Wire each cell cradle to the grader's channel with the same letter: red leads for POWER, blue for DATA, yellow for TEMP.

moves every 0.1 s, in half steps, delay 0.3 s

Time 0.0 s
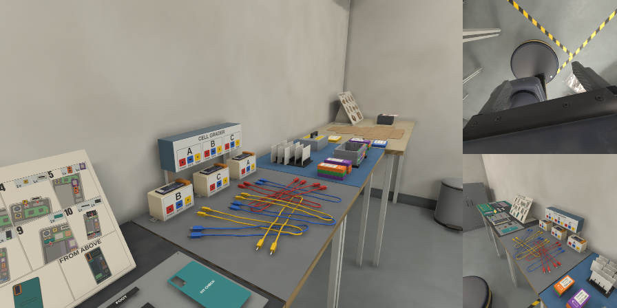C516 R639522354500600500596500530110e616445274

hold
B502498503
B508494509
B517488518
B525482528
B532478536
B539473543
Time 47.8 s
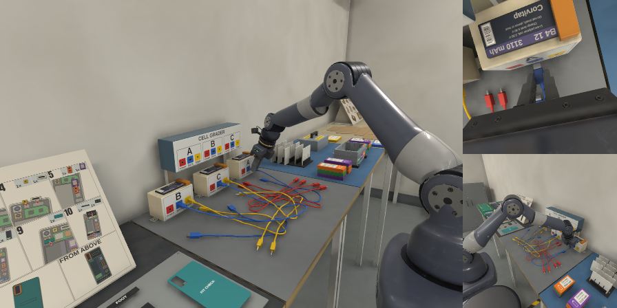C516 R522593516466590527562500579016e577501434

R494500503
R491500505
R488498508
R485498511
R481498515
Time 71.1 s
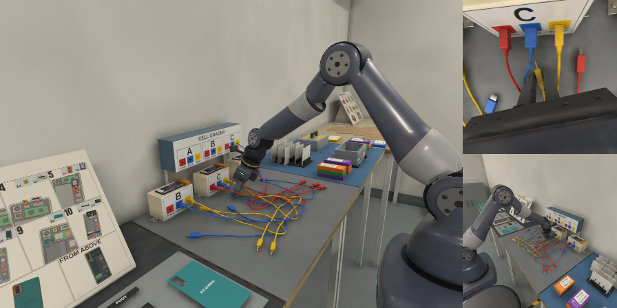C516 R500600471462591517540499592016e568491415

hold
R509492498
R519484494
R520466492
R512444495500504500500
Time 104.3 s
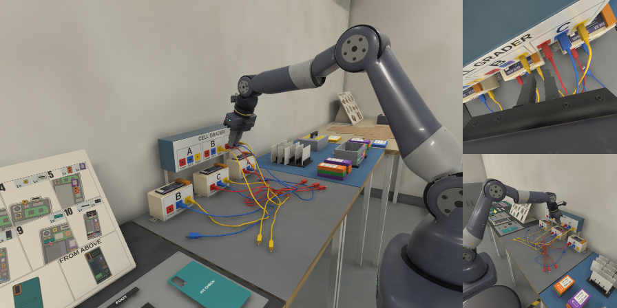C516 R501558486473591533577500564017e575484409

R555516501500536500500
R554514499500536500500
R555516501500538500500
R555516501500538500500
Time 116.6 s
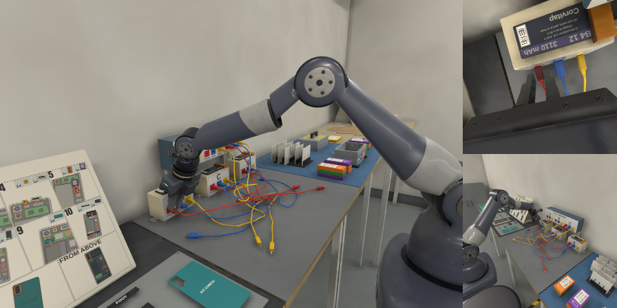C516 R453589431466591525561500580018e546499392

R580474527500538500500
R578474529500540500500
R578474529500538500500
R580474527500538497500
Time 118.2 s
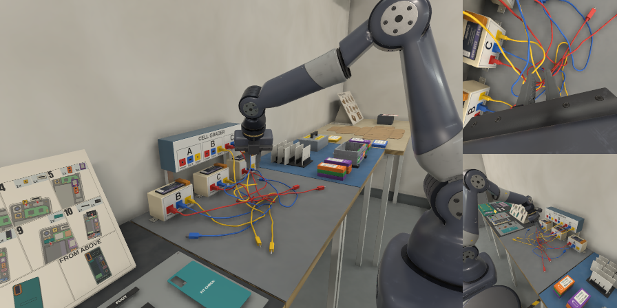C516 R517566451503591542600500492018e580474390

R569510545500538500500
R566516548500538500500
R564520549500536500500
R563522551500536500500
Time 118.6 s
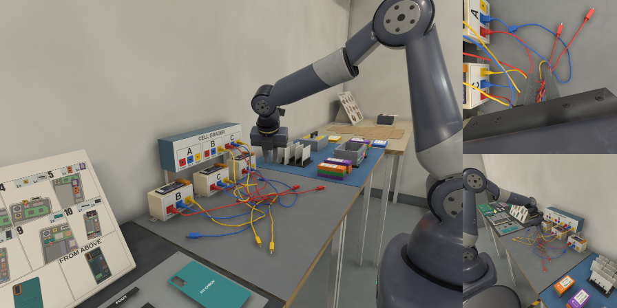C516 R533567460515591539593500464018e584473392

R560530548500538500500
R553538543501536499500
R545554537501528499500
R533564530500518500500
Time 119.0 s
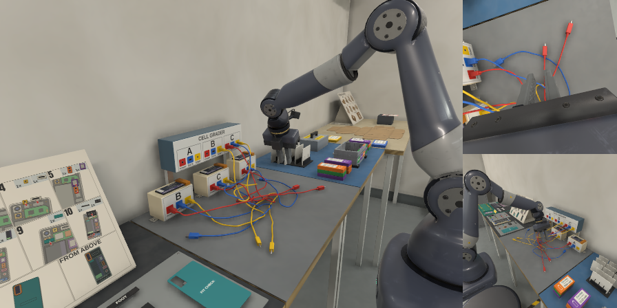C516 R547571471525591533579500439018e584475399

R521558516
R510544507
R504524502
hold
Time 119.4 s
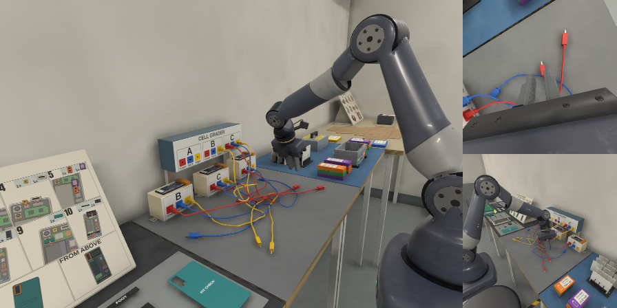C516 R557582479532591527564500424018e582480409

hold
R500498500
R500500500
R501512499501502501500
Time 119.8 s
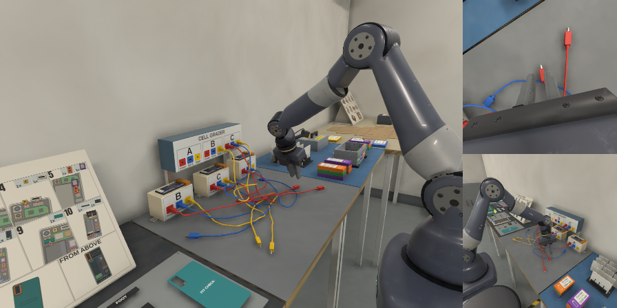C516 R558589480532591527564500423018e580483412

R503526500501506501500
R504536499500506500500
R503540500500506500500
R501536499
R501528499
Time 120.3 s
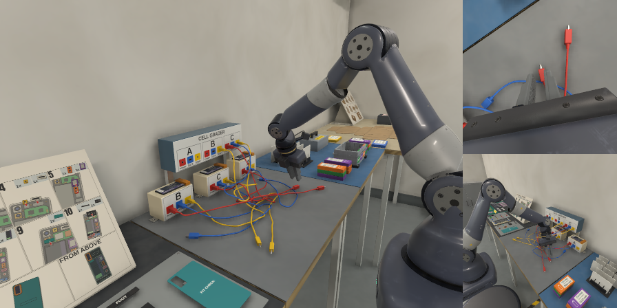C516 R558592480532591527563501422018e579484413

R501514499
hold
hold
hold
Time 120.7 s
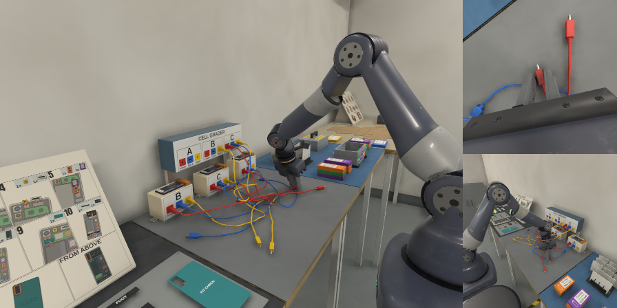C516 R559600480533591526560501420018e577487417

hold
R501500499
hold
hold
R501500499500500500482
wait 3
R500490500
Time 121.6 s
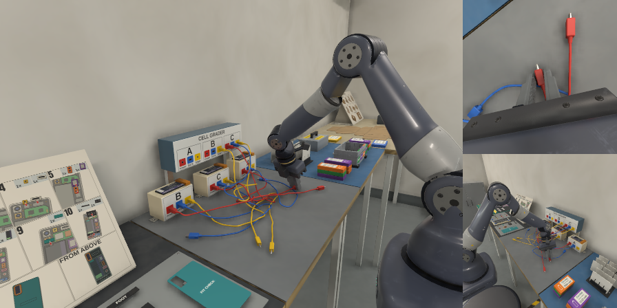C516 R559600480533591526561501420017e576487417

R501470501
R507448505
R516428512
R514424512500494500500
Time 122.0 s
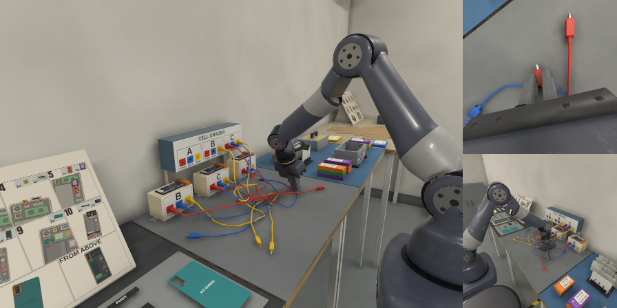C516 R559600480533591526561501420012e577487417

R498434504500482500500
R476446495501470499500
R455458487501466499500
R441470481500464500500
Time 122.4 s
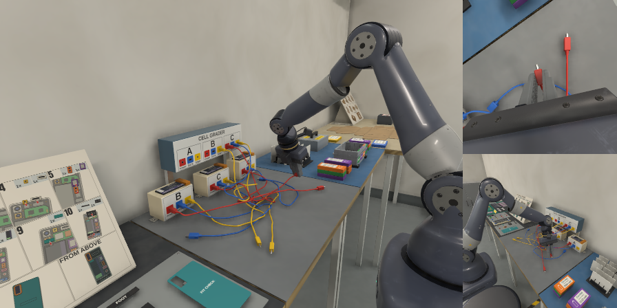C516 R561586482532591526562501422012e582482412

R437480476499464499500
R436482475500464500500
R436484475500464500500
R436484475499464501500
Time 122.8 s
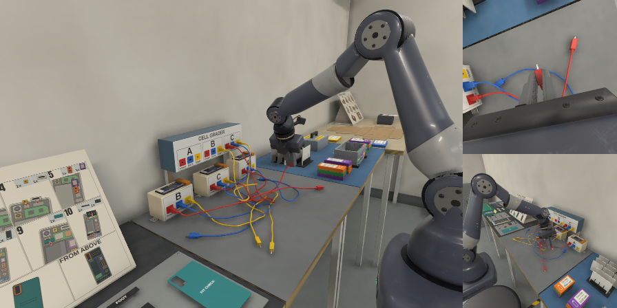C516 R552577480525591534579501439012e583478405

R436484475499464501500
R436484475500464500500
R436484475500464500500
R437484473500464500500
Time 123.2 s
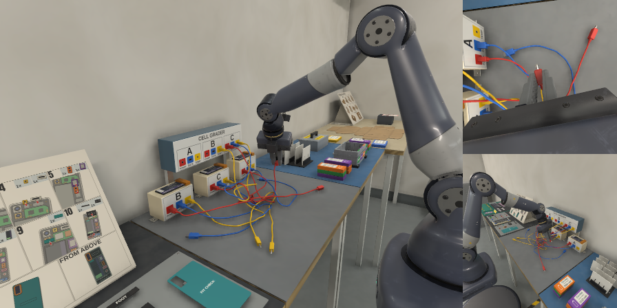C516 R537573474516591539593500463012e581477401

R436482472500464500500
R437482473499464501500
R436482475499464501500
R435484473500464500500
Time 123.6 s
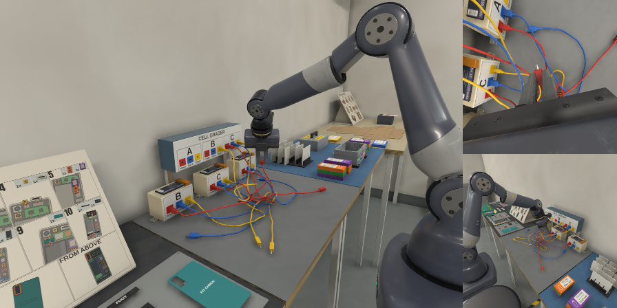C516 R523570469505590542599500490012e579477398

R436484472501464501500
R437484473500464503500
R437482473499464501500
R437482473500464500500
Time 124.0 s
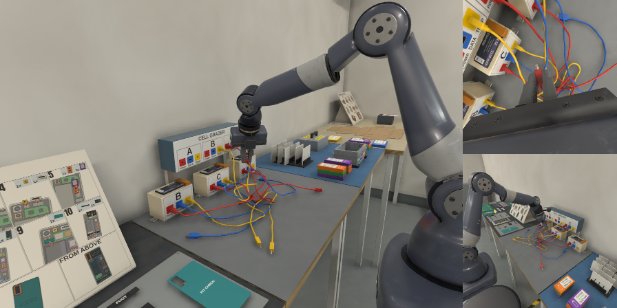C516 R508566463493591542599499517012e576478396

R439482472500464500500
R435482470499464501500
R436482472499464501500
R439484472500464500500
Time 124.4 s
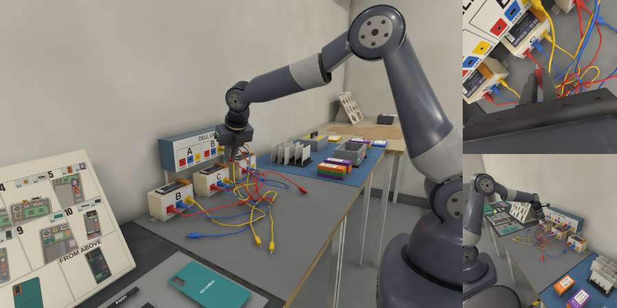C516 R494563458482591538590500543012e573479395

R439482472500464500500
R439488475499468501500
R440498479500476503500
R449512489501486501500
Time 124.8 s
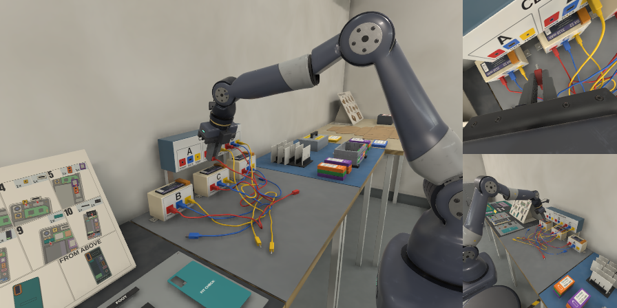C516 R479559452472591532575500566012e568482395

R465524500
R483522505
R496508504
hold
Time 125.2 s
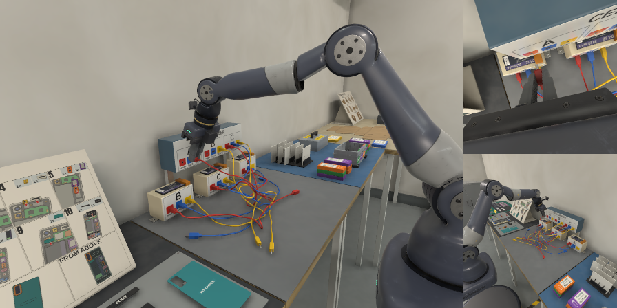C516 R466559448467591526561500579012e560487396

hold
hold
hold
hold
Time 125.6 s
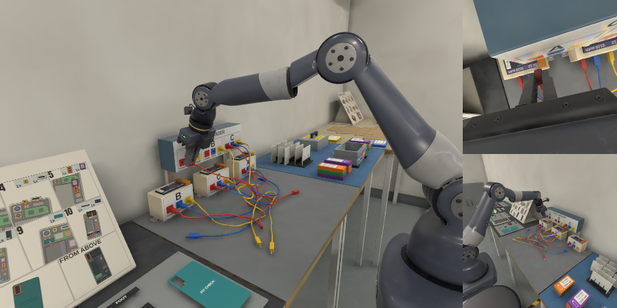C516 R464562448466590526561500579012e558490397

hold
R504498502
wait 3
R497496503
R491496508
R488498511
R488500511
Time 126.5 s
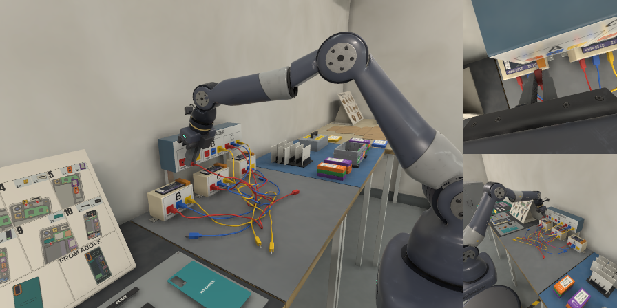C516 R464562449466590526561500579012e558489397

R487498512
R484496515
R481496518
R481496518
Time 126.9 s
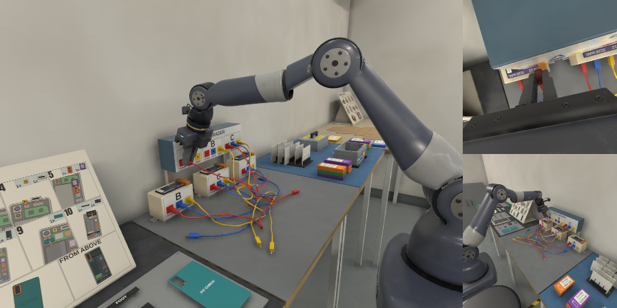C516 R461562451467591526561500579012e555492399

R481496518501500504500
hold
hold
R484496515
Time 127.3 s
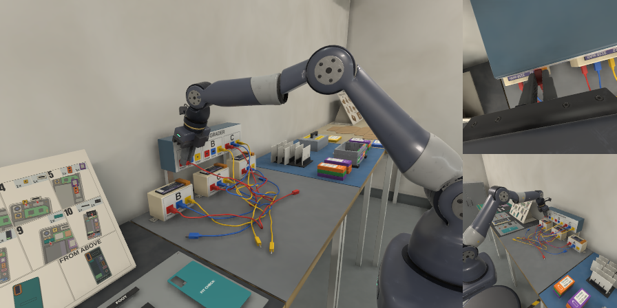C516 R460562452469592525561500579012e553495400

R491496508
R501496501
R503496500
R503496500
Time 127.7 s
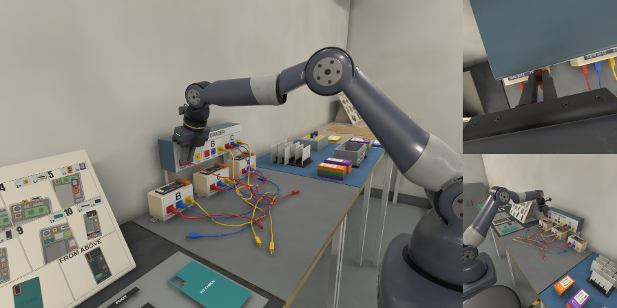C516 R460562452469592524561500579012e552496400

hold
hold
R503496500501500501510
R503496500501500501506
hold
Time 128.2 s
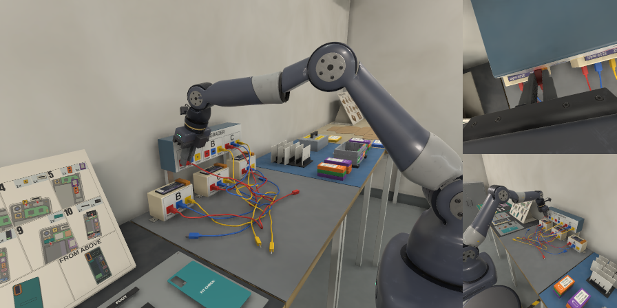C516 R460562452467591525561500579012e554494400

hold
R509490498
R519474491
R533470491500510500500
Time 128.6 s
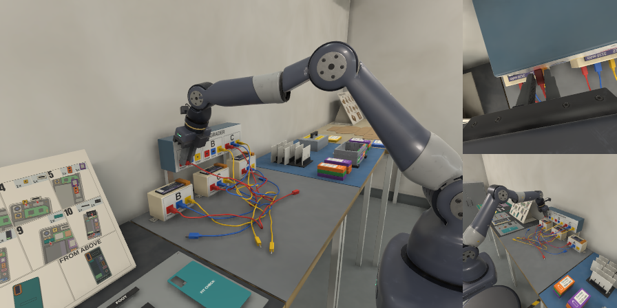C516 R460562452466591526561500579018e555493399

R544482498500524500500
R551496505499534499500
R553506511500538500500
R553510514500540500500
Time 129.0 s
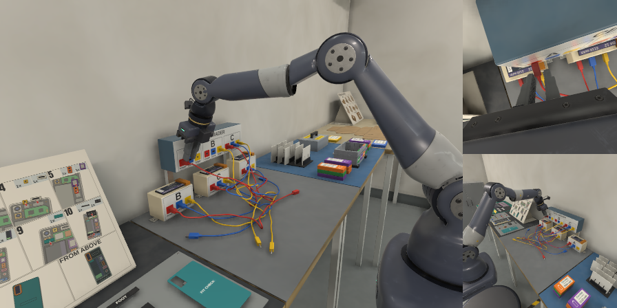C516 R465558450468590528565500576018e558490398

R553512514500538500500
R553510514500538500500
R553512514500538500500
R553512514500538500500
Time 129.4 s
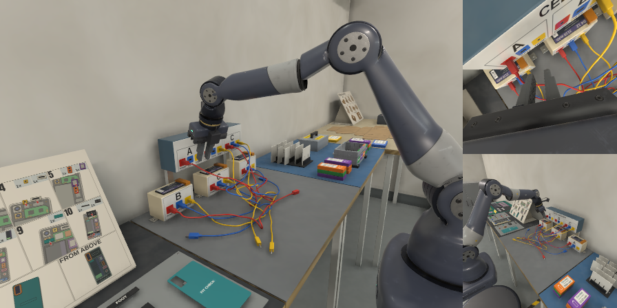C516 R476559452477591535584500554018e563485395

R555512512500538500500
R552510512500538500500
R552512512500538500500
R553512511500538500500
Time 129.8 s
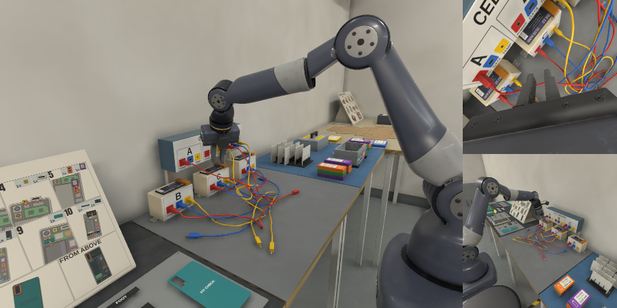C516 R487562455488591540596501528018e566483395

R553512511499538499500
R555512512500538500500
R555512512500538500500
R552510509500536500500
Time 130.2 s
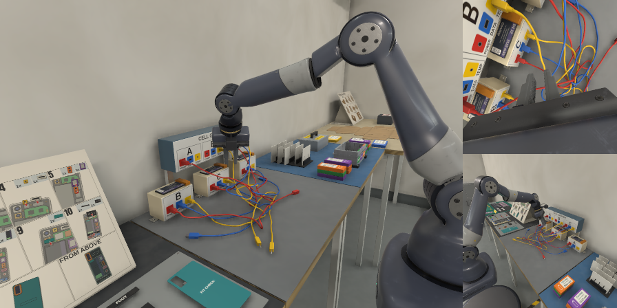C516 R498565457499591542600501500018e568481395

R552512509500536500500
R552512512500538500500
R553512511499538499500
R552512509500538500500
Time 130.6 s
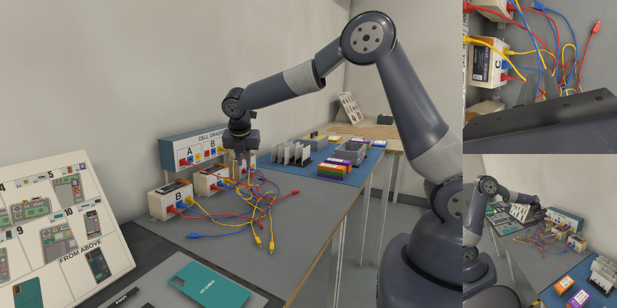C516 R510568460511591540596501471018e570481396

R553512511500538500500
R552512509500536500500
R552512509500538500500
R552512509500536500500
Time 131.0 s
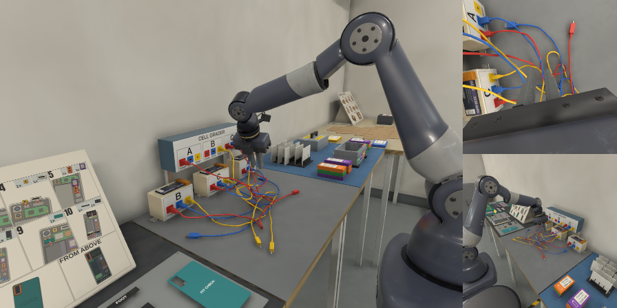C516 R521571462522591535583501445018e571481398

R553514511500534500500
R560516512500524500500
R576520517
R583526519
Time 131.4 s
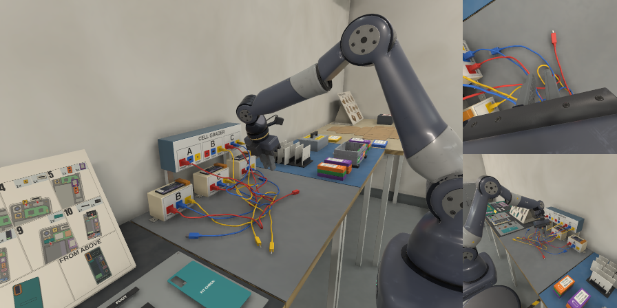C516 R532574464531591528565501424018e573481401

R576534517
R555538512
R531542507
R513532502
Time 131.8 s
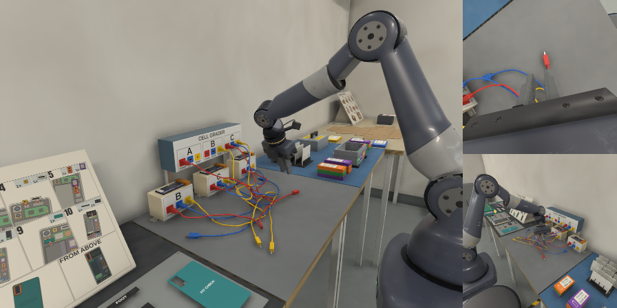C516 R548579467533591525559501419018e579479403

R504514502
R501502499
hold
hold
